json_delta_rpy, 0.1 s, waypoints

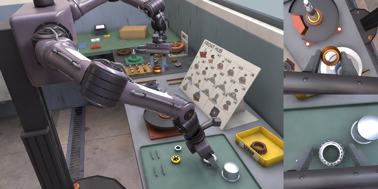R 544 -385 24, 48 -2 -88, -4 -100 0, 78. L 466 38 210, -18 -29 -94, -85 53 0, 42. Base. Camera 199 -1010 705, 15 85 -50, 98 -21 -7

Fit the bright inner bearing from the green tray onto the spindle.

{"right": {"position": {"x": -0.7, "y": -0.6, "z": -4.5}, "rotation": {"roll": 0.1, "pitch": 0.1, "yaw": 0.0}}, "left": {"position": {"x": -0.8, "y": 0.2, "z": 0.6}, "rotation": {"roll": -0.2, "pitch": 0.4, "yaw": 0.2}, "grip": 0.31}, "base": {"forward": 0.2, "left": -0.1, "turn_left": 0.0}}
